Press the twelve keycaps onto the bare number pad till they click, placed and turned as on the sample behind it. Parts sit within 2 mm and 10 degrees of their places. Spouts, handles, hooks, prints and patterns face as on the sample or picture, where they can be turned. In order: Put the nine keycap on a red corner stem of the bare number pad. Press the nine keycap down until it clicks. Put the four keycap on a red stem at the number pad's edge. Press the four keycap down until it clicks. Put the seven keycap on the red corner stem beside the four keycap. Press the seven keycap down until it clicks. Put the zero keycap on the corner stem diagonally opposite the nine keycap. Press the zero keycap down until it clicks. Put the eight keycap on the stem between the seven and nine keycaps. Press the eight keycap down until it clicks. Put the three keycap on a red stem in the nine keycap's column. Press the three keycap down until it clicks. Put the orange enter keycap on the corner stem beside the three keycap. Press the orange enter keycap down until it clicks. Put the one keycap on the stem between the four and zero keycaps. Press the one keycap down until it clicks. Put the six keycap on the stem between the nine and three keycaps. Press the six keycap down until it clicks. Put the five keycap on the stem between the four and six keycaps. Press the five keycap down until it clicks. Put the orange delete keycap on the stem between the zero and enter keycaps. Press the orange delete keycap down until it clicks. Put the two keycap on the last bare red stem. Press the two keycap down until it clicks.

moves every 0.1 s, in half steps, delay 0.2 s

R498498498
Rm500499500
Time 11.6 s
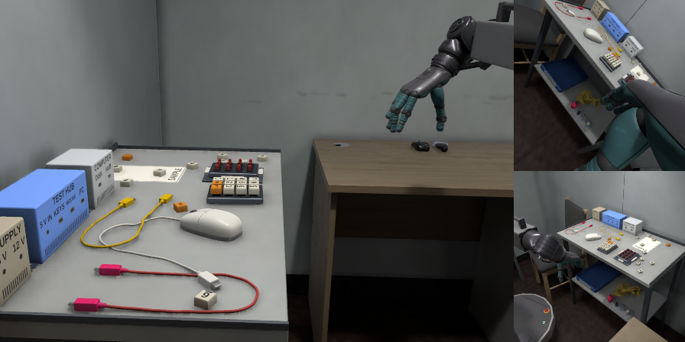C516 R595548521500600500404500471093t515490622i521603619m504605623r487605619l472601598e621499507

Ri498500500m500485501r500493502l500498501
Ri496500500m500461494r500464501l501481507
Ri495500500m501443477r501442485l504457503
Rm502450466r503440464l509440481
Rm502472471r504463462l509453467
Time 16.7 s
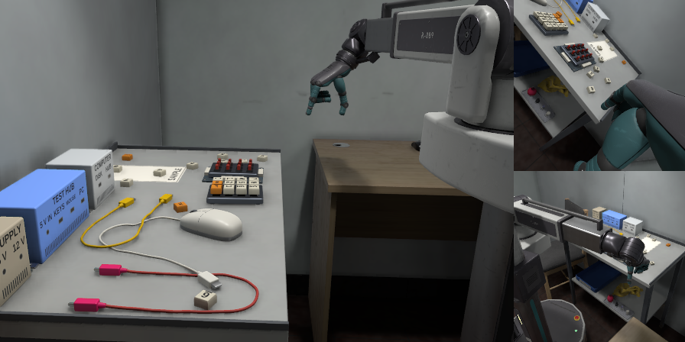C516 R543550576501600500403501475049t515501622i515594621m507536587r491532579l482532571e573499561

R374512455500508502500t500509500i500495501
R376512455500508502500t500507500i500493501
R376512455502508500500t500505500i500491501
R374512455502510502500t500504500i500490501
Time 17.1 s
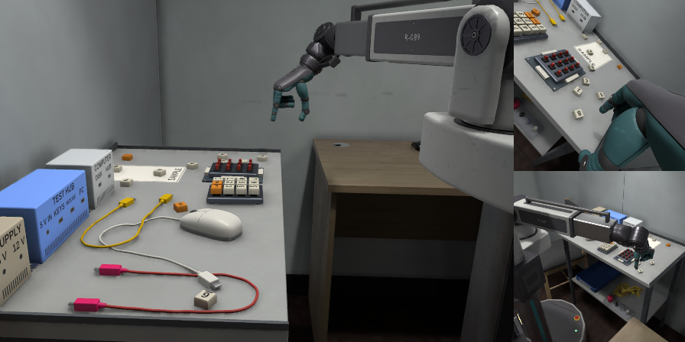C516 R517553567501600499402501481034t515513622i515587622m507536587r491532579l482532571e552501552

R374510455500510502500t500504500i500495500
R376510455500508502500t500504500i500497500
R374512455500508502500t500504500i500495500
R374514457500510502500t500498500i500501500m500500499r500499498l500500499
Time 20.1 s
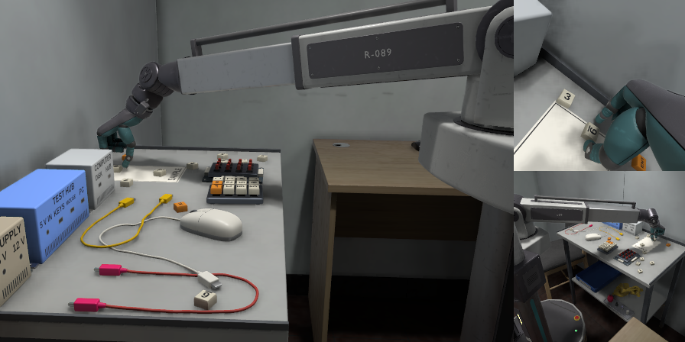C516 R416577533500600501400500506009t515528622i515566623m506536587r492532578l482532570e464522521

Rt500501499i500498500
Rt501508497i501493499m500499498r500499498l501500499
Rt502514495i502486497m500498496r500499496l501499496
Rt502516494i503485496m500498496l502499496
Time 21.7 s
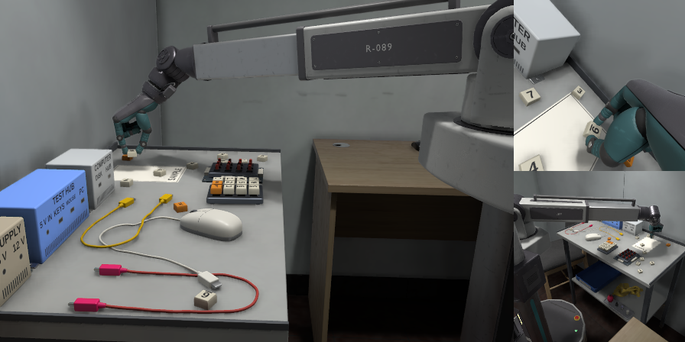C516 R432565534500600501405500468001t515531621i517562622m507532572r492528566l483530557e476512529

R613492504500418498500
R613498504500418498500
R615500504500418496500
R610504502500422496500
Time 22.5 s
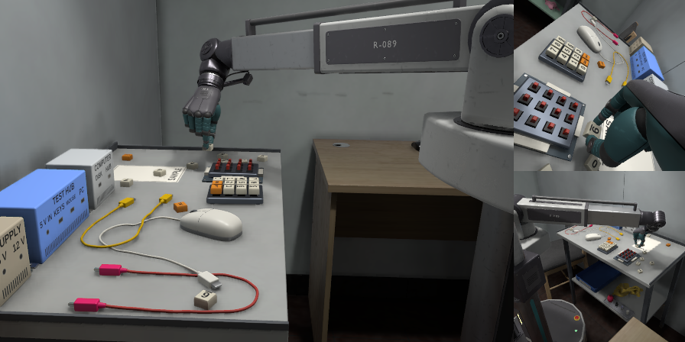C516 R475564535499600501480500402001t515531621i517562622m507532570r492528565l483531556e493510543

R506510498500494498500
R500502500t503517495i501484496r500501498
hold
hold
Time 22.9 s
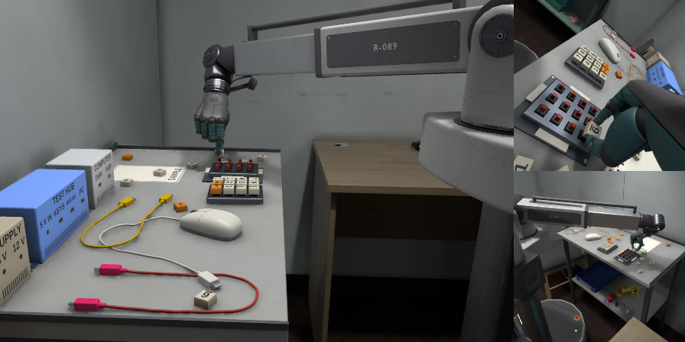C516 R479567535500600500491500400001t515531621i517562622m507532570r492528565l483531556e495513543

R498506498t501509497i501492498r500500499
R498514498500502498500t499501499i500502500r500499500l500499500
R498516498l500499500
R500514498t499500499i500501500l500501500
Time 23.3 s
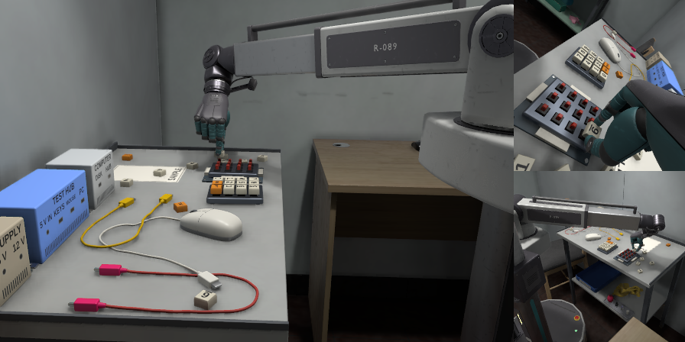C516 R479568535500600500491500400002t516531622i516563622m507532570r492529564l483531556e495514544

R500510498t500500499i500501500l500501500
Rt500499500i500501500
R498496498t500496500i500504500
R498490498
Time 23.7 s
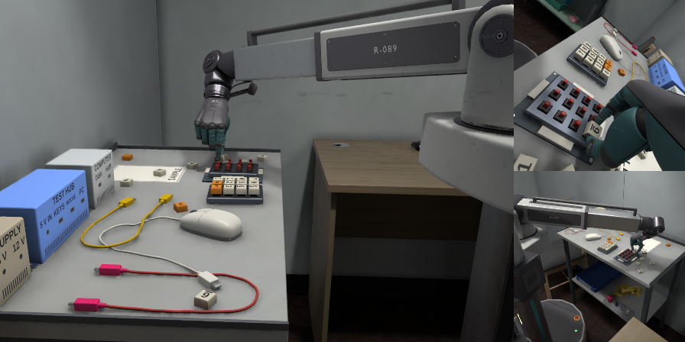C516 R480570535501600500490500400004t515530621i516565622m507532570r492528564l482531556e495516544

Rt500495500i500504500m500500503r500500503l500499504
Rm500501507l500499505
Rm500501506r499502507l500500508
Ri499501501m500503510r500501506l500501505
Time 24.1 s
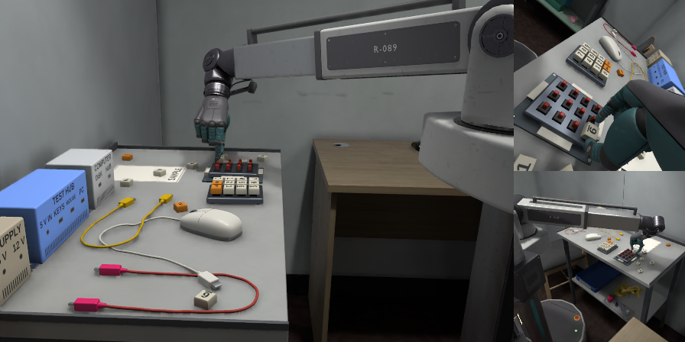C516 R480569535501600500490500400011t515525621i516570622m507532573r492528567l482530559e495515544

R498498498502500500500r500501505l501500506
R498490504504500500500i499501500r500501503l500501506
R499482512508500499500m500501503r500501503l500501506
R500484522512500499500m500501503r500501503l500502504
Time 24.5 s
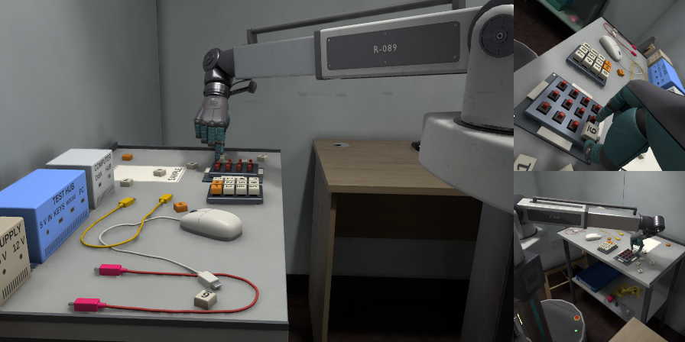C516 R479568535501600501490501400014t515524621i515571623m507535582r492530574l482531566e495514544

R500492524514500499500m499501503l500501502
R499502518512500499500m499501503r499501501l500501502
R499508508
R498512502
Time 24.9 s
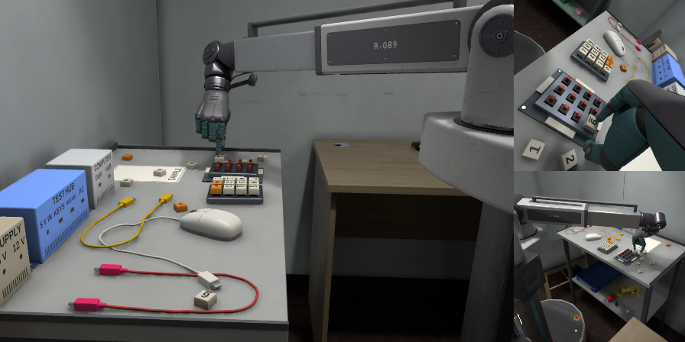C516 R480567540501600509490509401015t515524621i515571623m506536585r492531578l482532570e495511544

R498514500
R498518498
R498522498502500500500i501500500
R498522500
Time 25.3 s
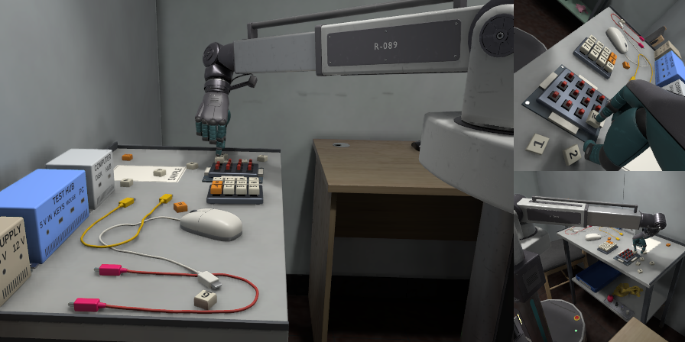C516 R480568540501600510490510401015t515524621i515571623m506536587r491531578l481532571e494512545

Ri501502500
hold
Ri501503500
R496518502t500498501i501506500
R483506493502504500500t500497501i501507500
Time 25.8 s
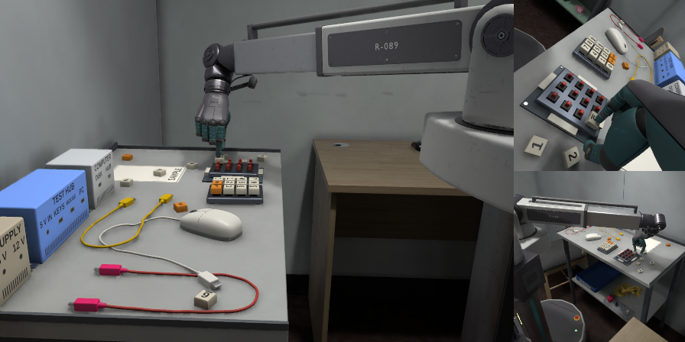C516 R480568540501600509490509401014t515524621i515569623m506536587r491531578l481532571e494513545

R467492484498510500500i500508500
R438488473496516500500t500499500
R415490464496524500500i499502500
R403496459496528502500i499498501
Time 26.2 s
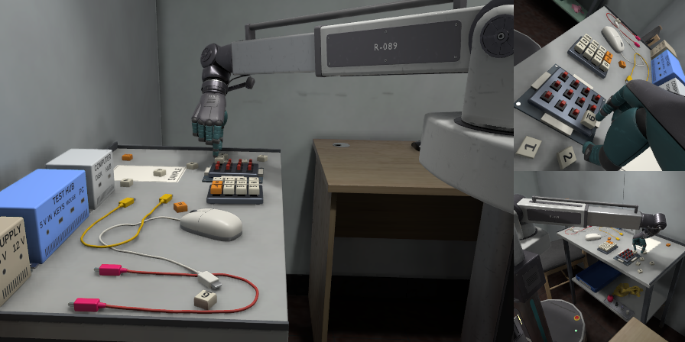C516 R475567538501600507486507401020t515521622i516576623m506536587r491531578l481532571e490512543

R399500459494528502500
R405508463494526502500i500497500
R415520468494524504500
R440528476496518504500
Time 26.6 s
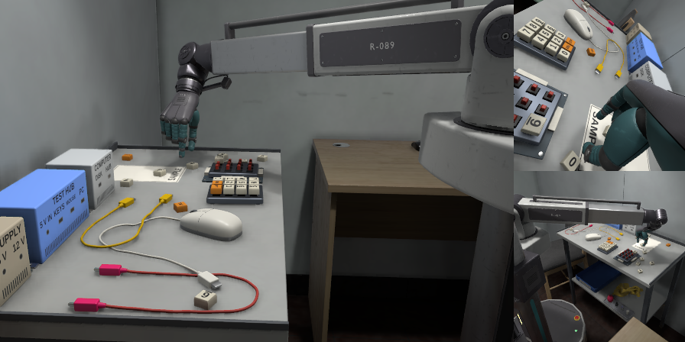C516 R455567531502600503467504406020t515521622i515575623m506536587r491531578l481532571e476513539

R467530484498510502500
R485520493
R496508496
hold
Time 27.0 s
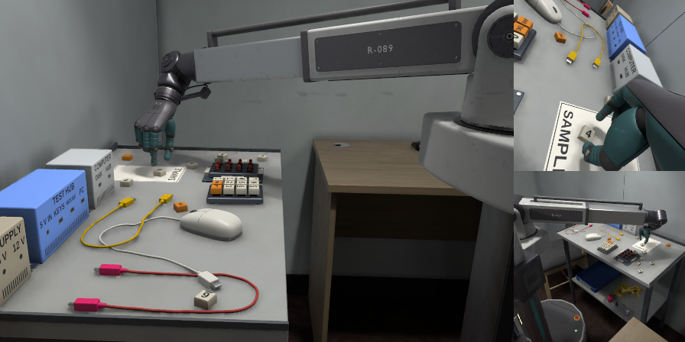C516 R444573526501600501457501410019t515521622i515573623m506536587r491531578l481532571e471518536

hold
R500514500t500502500i500499500
R500528500500502502500t500505500i500496500
R500526500t500508500i500493500
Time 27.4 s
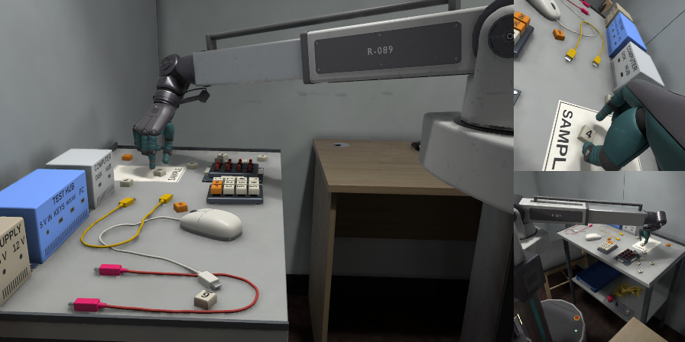C516 R444573526501600501457501410019t515521622i515573623m506536587r491531578l481532571e471518536

R500514498500500500500t500510500i500490499
Rt500504499i500497500m500500499l501500500
Rt501508497i501492498m501499497r500499497l501499498
Rt501513495i502486497m501498496r500499496l502499496
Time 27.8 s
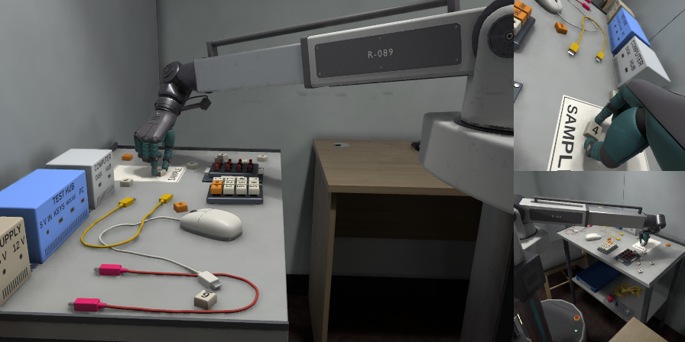C516 R444578527500600501457501410006t515530622i515565623m506536587r491531578l481532571e472522536

Rt501514495i502485496m500498496r500499496
Rm500498496r500499496l502500496
Rm500498496r500499496l502499496
Rt502514495i502487497m500499496r500499496l501499496
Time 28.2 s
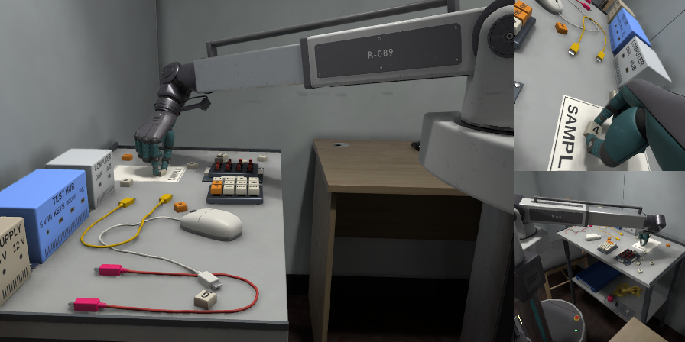C516 R444578526500600501457501410002t515532621i516563622m506534583r491530575l483531567e472522536

Rm500499496r500499496l501499496
R500496498500502500500m500499496r500499496l501500496
R512474497500512500500m500499496r500499496
R528452496500524500500m500499496r500499496l500500498
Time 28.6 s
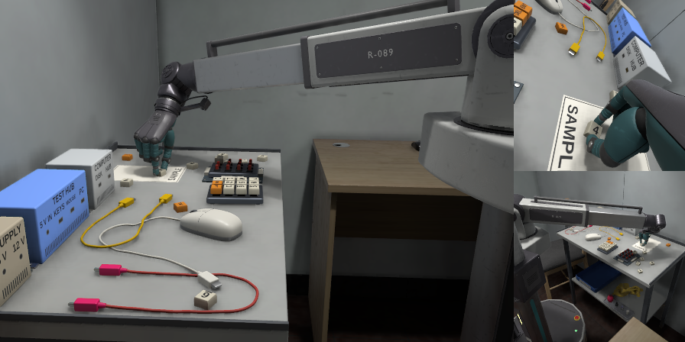C516 R445578526500600501457501410001t515532621i516563622m507533578r491529571l483530561e472522536

R554442492500544500500m500499496r500500496l500501498
R574450491500562500500
R587468489500572500500t501513496m500500497r500500497
R589486487500574500500
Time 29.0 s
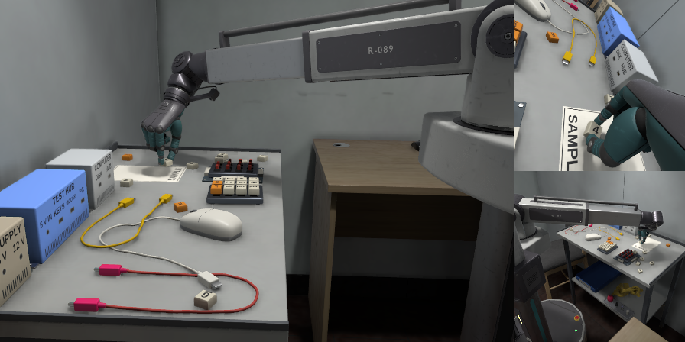C516 R452568526500600500437500422000t515532621i516563622m507532573r492528567l483531557e489513531

R589498489500576500500m500501498r500500497
R587502489500574500500
R583504490500570500500
R573504489500560498500
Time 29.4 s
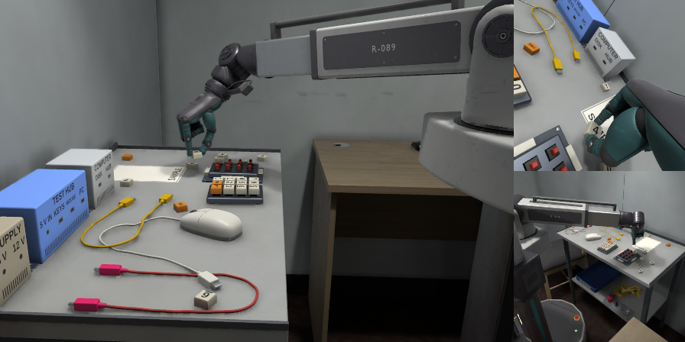C516 R472565524500600500406500467000t515532621i516563622m507532570r492528565l483531557e517511516

R550506492502542498500
R526508496502524498500
hold
hold
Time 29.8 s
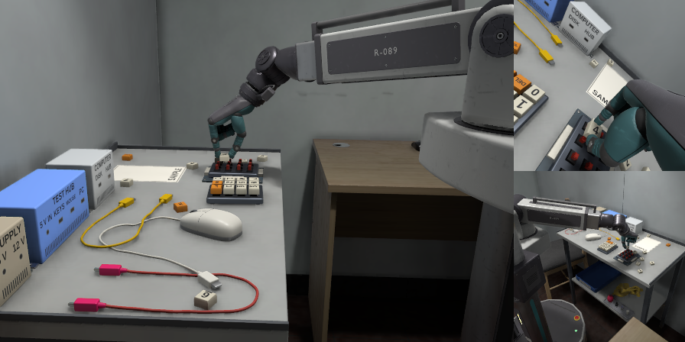C516 R485566522500600500400500505001t515532621i516563622m507533570r492528565l483531556e530512505

hold
hold
R498508498t502510497i502489498
R498514498t500503499i500496499r500500499
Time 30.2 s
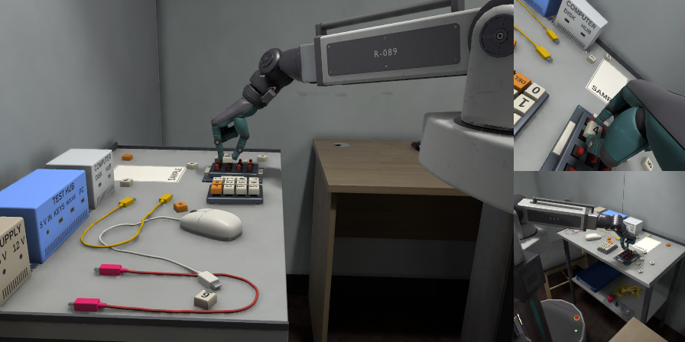C516 R486567522500600500400500507001t515532621i516563622m507533570r492528565l483531556e530512505

R498516498t500499500i500501500r500500501l500500501
R498514500r499500500l500500499
Ri500501500r500500499l500500499
Rt500500499i500501500r500500499l501500500
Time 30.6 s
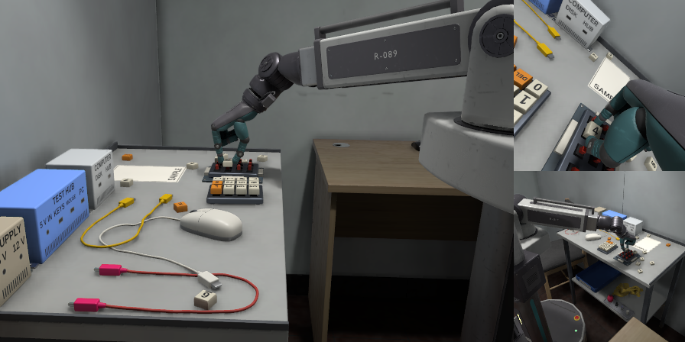C516 R486569522500600501400500506003t515530622i516564622m507533570r492528565l483531557e530514505

R498496498t500497499i499503500l500500501
R498492498t500493500i499508500m500500504r500500503l500499504
Ri499509500m500500507l500500505
Rt500496501i500505500m500502511r500502508l500501507
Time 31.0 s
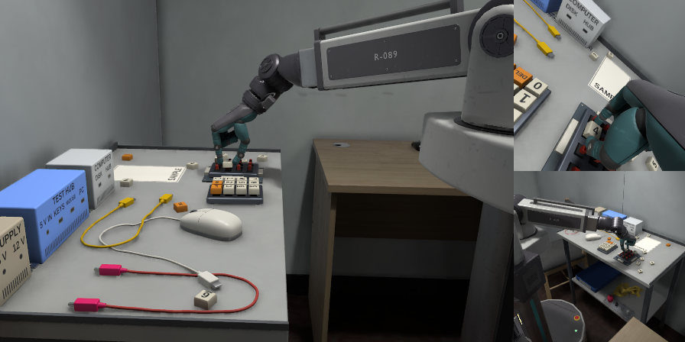C516 R486569522500600500400500506008t515527621i515567623m507533571r492528566l483531557e530514505

Rt500499501i500501500m500502507r500502507l500500505
Ri500499500m500501504r500501505l500501508
R500498498m500501503r499501505l500501508
R506490498500500496500
